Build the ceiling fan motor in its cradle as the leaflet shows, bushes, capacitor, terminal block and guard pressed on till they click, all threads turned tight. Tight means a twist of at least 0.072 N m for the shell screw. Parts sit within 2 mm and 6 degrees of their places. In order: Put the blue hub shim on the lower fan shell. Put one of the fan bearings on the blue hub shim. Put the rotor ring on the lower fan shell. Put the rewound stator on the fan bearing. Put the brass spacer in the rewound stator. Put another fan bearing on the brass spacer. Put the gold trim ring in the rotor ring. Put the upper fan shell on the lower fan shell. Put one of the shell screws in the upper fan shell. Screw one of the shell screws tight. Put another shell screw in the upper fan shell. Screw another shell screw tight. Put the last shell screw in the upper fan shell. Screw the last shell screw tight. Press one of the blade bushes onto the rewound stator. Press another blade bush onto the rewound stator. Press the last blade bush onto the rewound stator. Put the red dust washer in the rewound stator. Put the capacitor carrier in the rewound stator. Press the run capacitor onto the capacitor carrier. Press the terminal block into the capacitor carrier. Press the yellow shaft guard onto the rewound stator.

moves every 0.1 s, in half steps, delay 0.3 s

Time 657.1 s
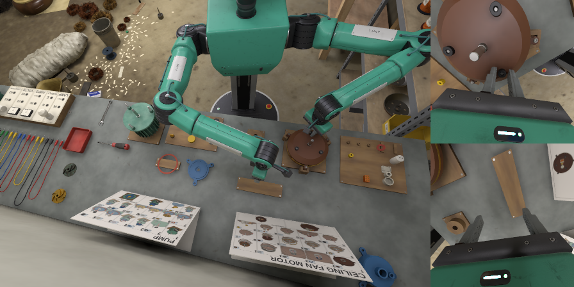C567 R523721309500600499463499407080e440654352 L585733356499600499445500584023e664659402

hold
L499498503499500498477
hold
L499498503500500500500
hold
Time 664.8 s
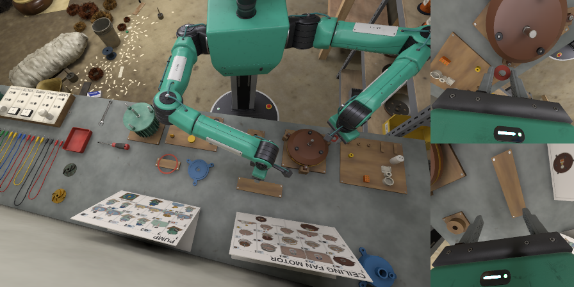C567 R523721309500600499463499407080e440654352 L597718342505600502452501587033e663657401

L479512502e492506486
L499508503e499504498
hold
hold
hold
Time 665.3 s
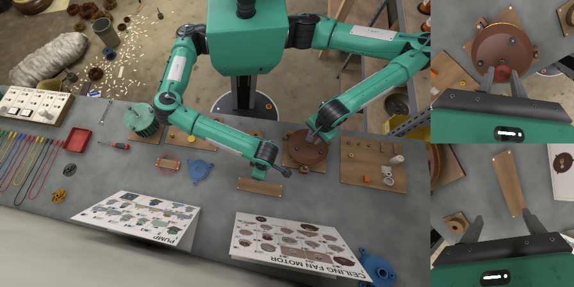C567 R523721309500600499463499407080e440654352 L581719342499600500445500583033e658656394

L499508503
L501518502501500497500
L499530503
L499540503
L499544503
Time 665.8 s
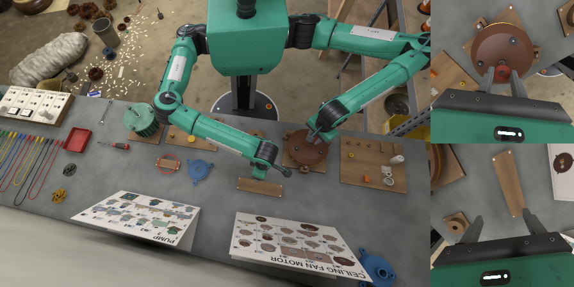C567 R523721309500600499463499407080e440654352 L582721342500600500445500583033e658656393

L499540503
L497526503
L497512503
L498504501
L498502501
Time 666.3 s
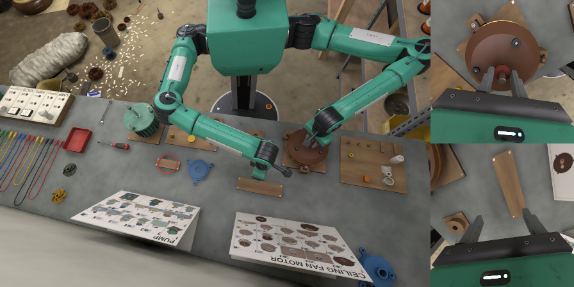C567 R523721309500600499463499407080e440654352 L582731342501600500445500583033e657661392

L499504503
L499504503
L497508503
L496510502
hold
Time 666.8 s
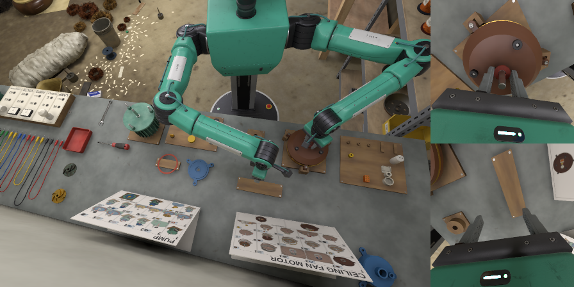C567 R523721309500600499463499407080e440654352 L582733342501600500445500583033e657661392

L499502503
hold
hold
L499500503500502500510
hold
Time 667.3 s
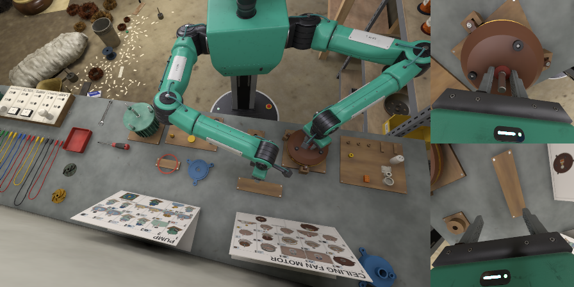C567 R523721309500600499463499407080e440654352 L582735342500600500445500583033e657662391

hold
hold
L498488501
L498470501e497486499
L498446501e496474502
L497426503
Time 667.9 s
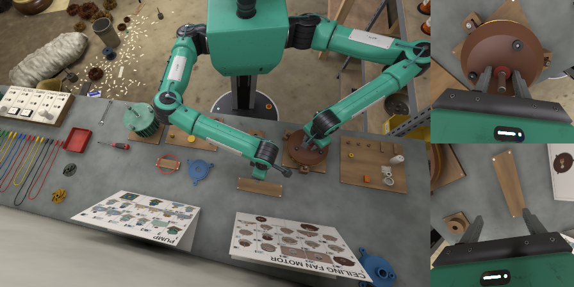C567 R523721309500600499463499407080e440654352 L582735342500600500446500584043e657662392

L503412501499494498500
L509402496500488500500
L526406489500484500500
L547416483500480500500e511476526
L569440474500476500487
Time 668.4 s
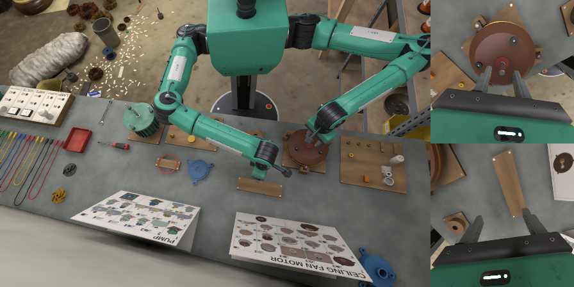C567 R523721309500600499463499407080e440654352 L582717342501600500443501582043e658655395

L586472467500476500500
L593500464499476498500
L591518464499476498500
L590530467499478498500
L588538468500478500500e511518517
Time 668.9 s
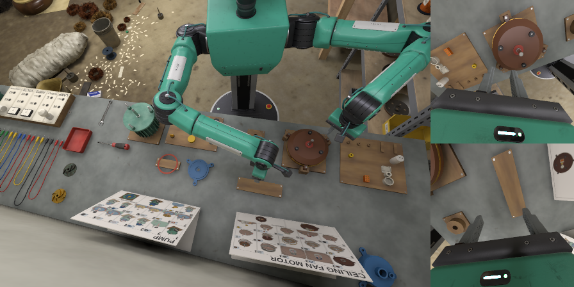C567 R523721309500600499463499407080e440654352 L600702335499600500428500569030e663654404

L586544467500476500500e506512510
L584546468499476498500
L582550468499476498500
L580554469497478499500
L578558470497478499500
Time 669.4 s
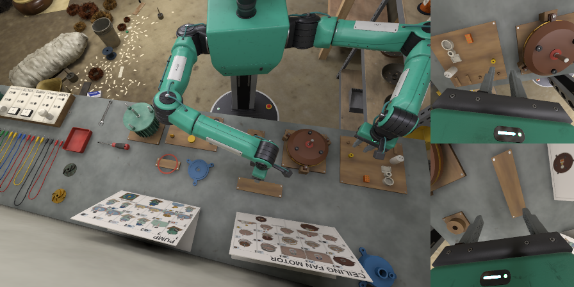C567 R523721309500600499463499407080e440654352 L623711326499600500415499553030e666658408

L578558470499476498500
L577560471499476498500
L575562471497476499500
L569562474497480499500e488514470
L561556475497488499500e485510469
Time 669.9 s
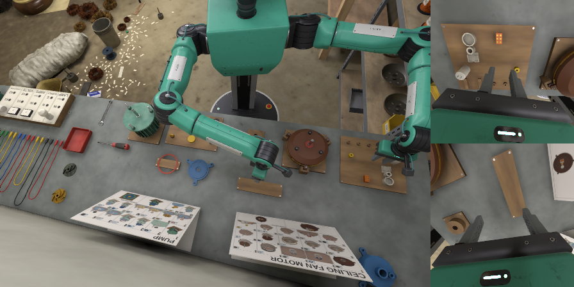C567 R523721309500600499463499407080e440654352 L648728317499600501405499531030e666664407

L548546480497494499500
L531536487
L517522493
L504508498
hold
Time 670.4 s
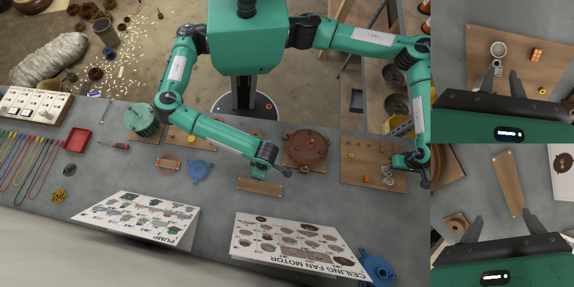C567 R523721309500600499463499407080e440654352 L665743310499600500402499518030e664668401

hold
hold
L499508503
L497520503500498500500
L497526503
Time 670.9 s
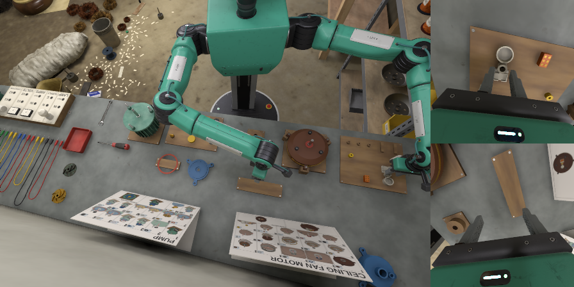C567 R523721309500600499463499407080e440654352 L666746309500600499402500518030e663669401

L499524503500500500500
L499514503
L497504503
hold
hold
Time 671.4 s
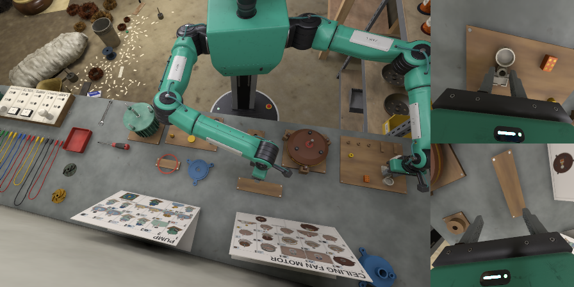C567 R523721309500600499463499407080e440654352 L666752310500600500402500517030e663671399

L498496501500500500470
hold
hold
hold
hold
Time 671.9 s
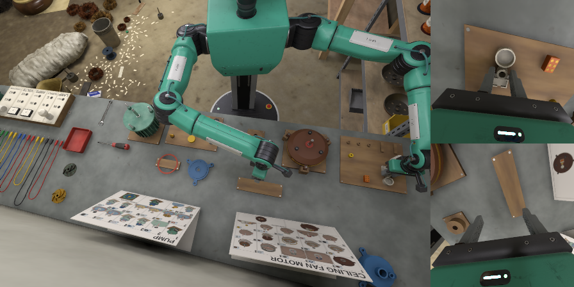C567 R523721309500600499463499407080e440654352 L666752310499600500402500517022e663671399

hold
L499478503
L495456504500502500500
L472436511500516500500
L448428521500532500500
L432432528499544498500
L421444533500550500500
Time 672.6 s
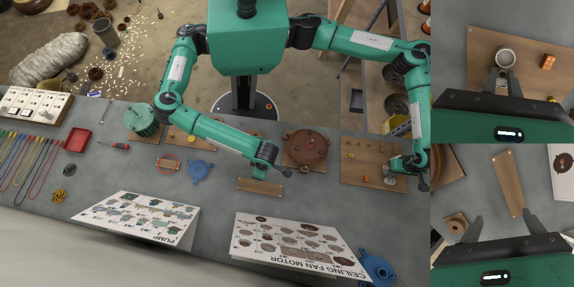C567 R523721309500600499463499407080e440654352 L665746310499600500402499520021e664668402

L415452535502552499500e504486509
L412456534502552499500e501482508
L410460535503552501500
L409462537503552501500
L409462537501552502500
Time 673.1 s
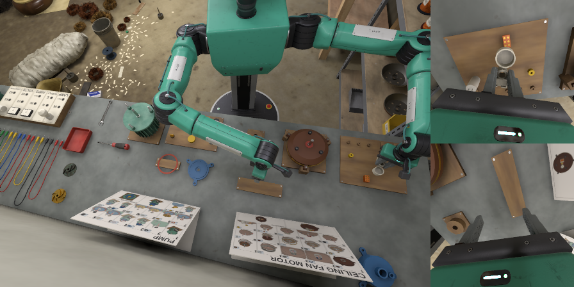C567 R523721309500600499463499407080e440654352 L645731318501600499420501560021e667664408

L409466537500552500500
L409468537500552500500
L408470538503552501500e490482480
L407472536501550502500e485480474
L407474536500552500500e483484470
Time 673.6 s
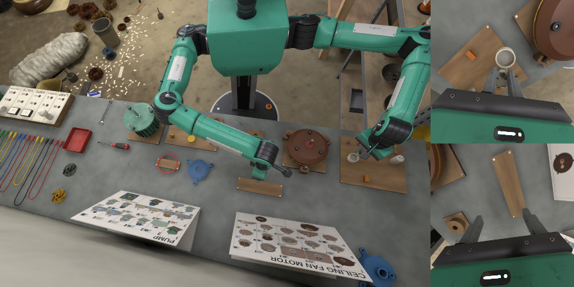C567 R523721309500600499463499407080e440655352 L621721327500600499458501591021e666662408

L406476539500552500500e479484465
L406480539503550501500e474482459
L407492536501536502500e471484456
L412506534500522500500
L447512524500510500500
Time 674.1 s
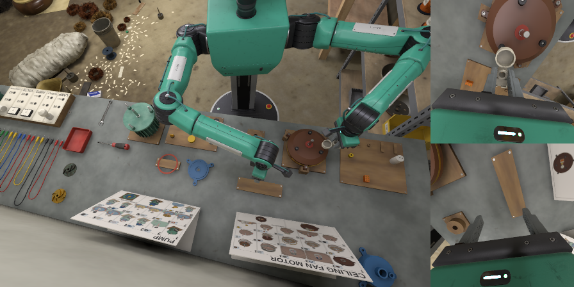C567 R523721309500600499463499407080e440654352 L596714336500600499506501600021e662656400

L482514509
hold
L501502502
hold
hold
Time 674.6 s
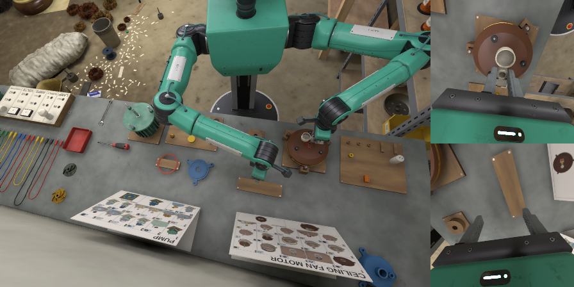C567 R523721309500600499463499407080e440654352 L581716342500600499521501598021e658655394

L498504501
L501512502502498499500
L501510502
L499506503
L499504503
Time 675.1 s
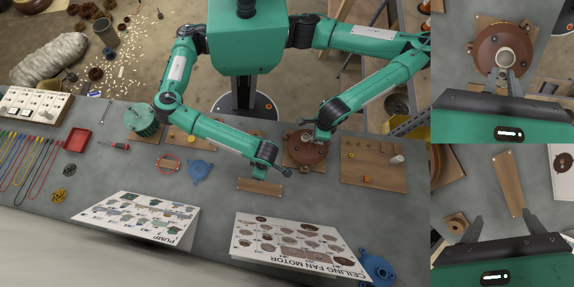C567 R523721309500600499463499407080e440654352 L582718342500600499520501598021e658656394

L499504503
L499504503
L499508503
L499512503
L498512501
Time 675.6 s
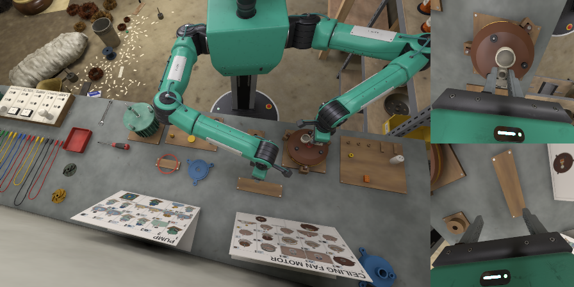C567 R523721309500600499463499407080e440654352 L582720342500600500520500598021e658657394

L496514502
L496516502
L499516503
L499516503
L499514503
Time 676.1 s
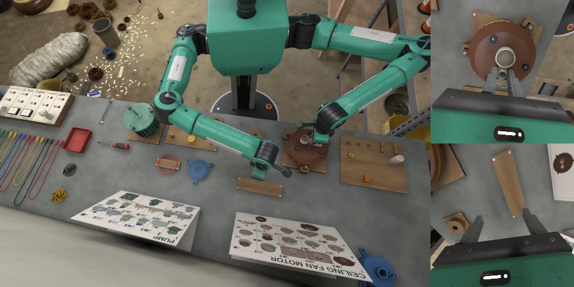C567 R523721309500600499463499407080e440654352 L582724342500600500520500598021e658659393

L498512501
L496512502
L497510503
L499506503
L498504501
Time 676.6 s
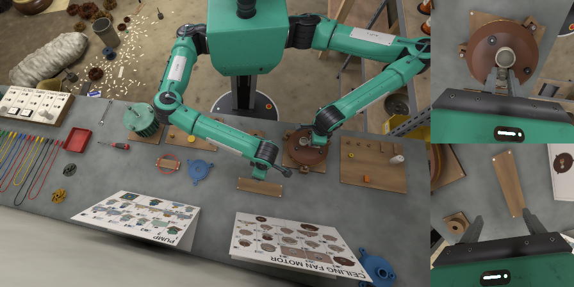C567 R523721309500600499463499407080e440654352 L582729342500600500520500598021e658660393

hold
hold
hold
L499500503500500500510
L499500503500500500509
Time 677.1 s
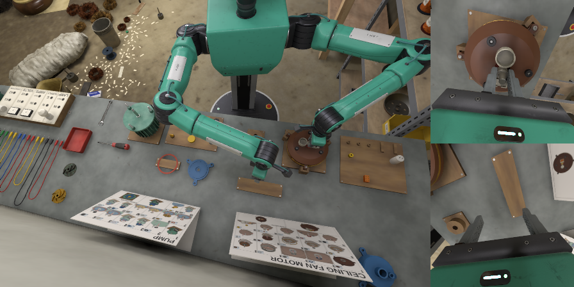C567 R523721309500600499463499407080e440654352 L582730342500600500520500598021e658661392

hold
hold
L498490501
L498478501e497488499
L498462501e502482504
L497450503e499482503
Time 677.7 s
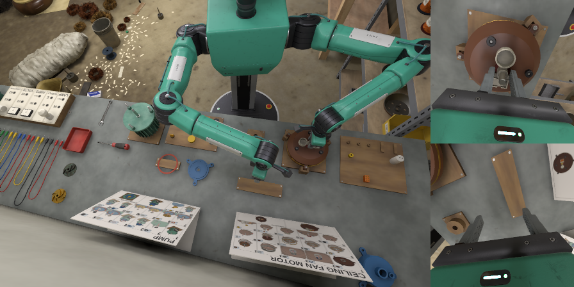C567 R523721309500600499463499407080e440654352 L582730342500600500520500598030e658661392

L509436501e505482511
L531422496500498500500e513480525
L556426490500494500500e523486540
L583450487500494500500
L599474483500494500508
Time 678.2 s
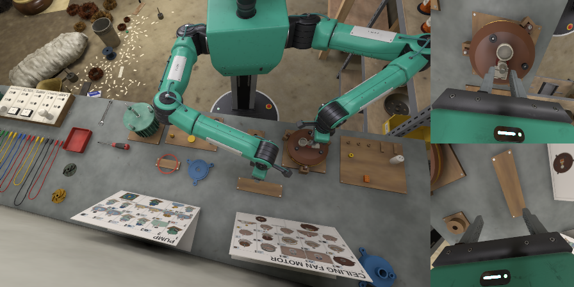C567 R523721309500600499463499407080e440654352 L583720342500600500520500598030e658657394

L605492481500494500500
L603506481499492498500
L603514483499492498500
L603520483499494498500e514512533
L603524483499494498500
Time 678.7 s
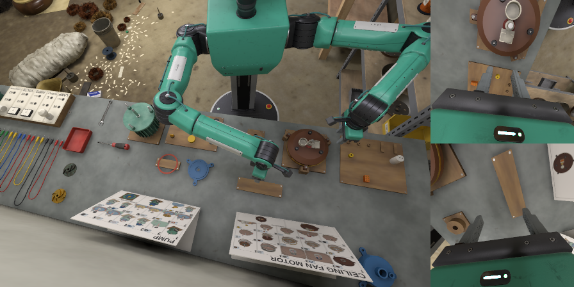C567 R523721309500600499463499407080e440654352 L606709338499600500514500599038e666658408

L601526482499494498500
L602530484499494498500
L602532484499494498500
L599534483499494498500
L597538484499492498500
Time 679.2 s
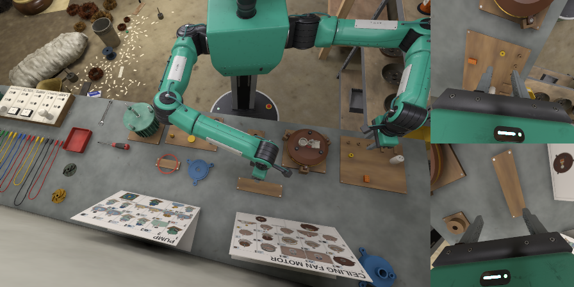C567 R523721309500600499463499407080e440654352 L638716332499600500508500600038e671664420

L595542484500492500500
L589544485e495498483
L578544485499496498500e494502481
L560538488e494506481
L539534495e495506483
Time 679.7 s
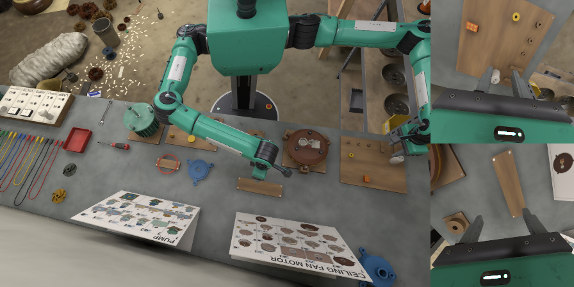C567 R523721309500600499463499407080e440654352 L665727328498600500501500600038e671667420

L520522496
hold
hold
hold
hold
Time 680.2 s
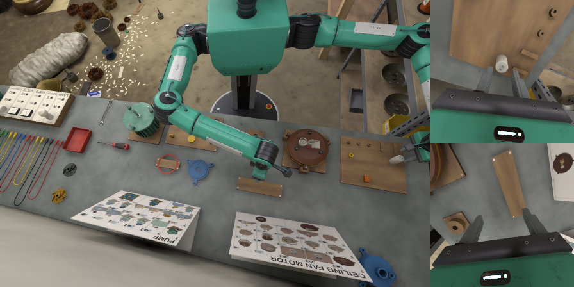C567 R523721309500600499463499407080e440654352 L678736326499600500500500600038e671668418

L499510503
L499524503
L499532503
L498532501
L499532503
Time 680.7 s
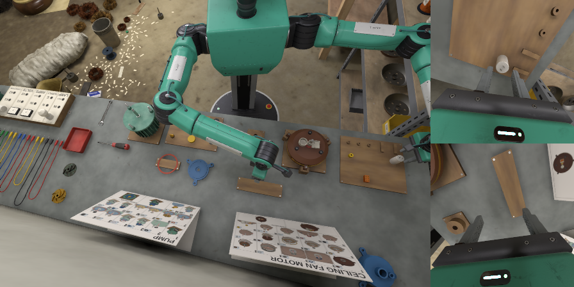C567 R523721309500600499463499407080e440654352 L678738326500600500500500600038e671669417

L499530503
L497518503
L496504502
hold
L499496503500500500462
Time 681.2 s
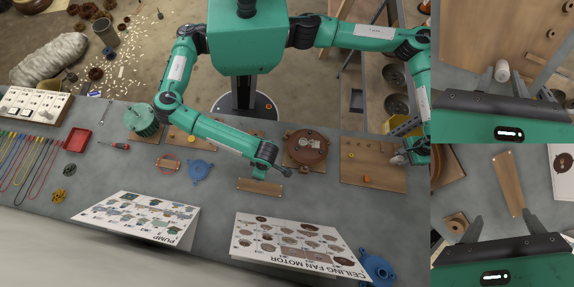C567 R523721309500600499463499407080e440654352 L678747326500600500500500600038e670670416

hold
hold
hold
hold
hold
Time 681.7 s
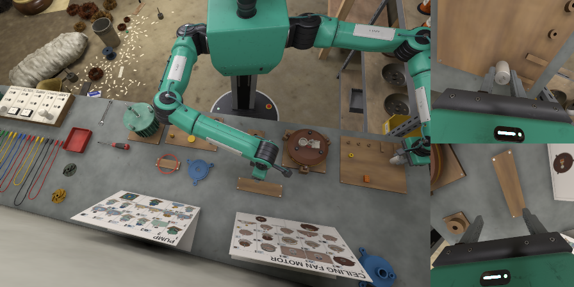C567 R523721309500600499463499407080e440654352 L678748326499600500500500600029e670670416

L498478501
L496454502
L491424504500498500500
L484402504500496500500
L474394506500494500500
L464396508500494500500e499474503
L454402508500494500500
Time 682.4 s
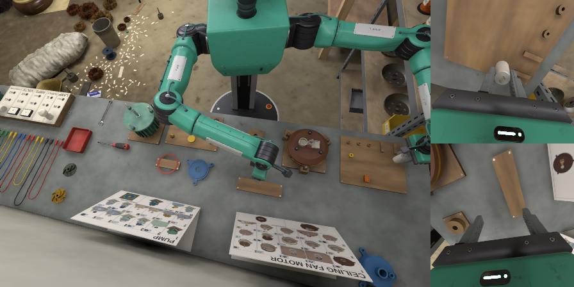C567 R523721309500600499463499407080e440654352 L677739326499600500499500600029e671669418

L444406510500494500500
L436412513502494499500
L433418515502494499500
L424422516500492500500
L418426516500492500500
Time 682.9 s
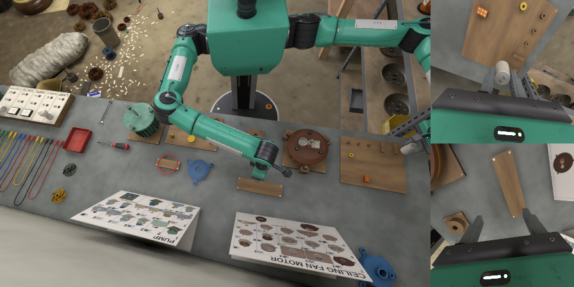C567 R523721309500600499463499407080e440654352 L667712327499600499494501600029e671664420

L414434516501494502500
L411440515501494502500e488472477
L407446517500494500500e486466477
L402448519500494500500e484470472
L400456520501494502500e483474468
